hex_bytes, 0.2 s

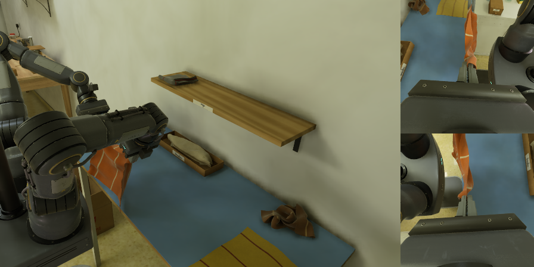R -188 543 805, -35 85 39, 75 0 66, 2. L -336 546 977, 50 65 -57, -75 1 -66, 2. Base. Camera 784, 3 48 88, 100 -6 0

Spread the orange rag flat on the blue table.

7BB8D487A80B7D6808FFB79373485B8027D77DEFFF800800800
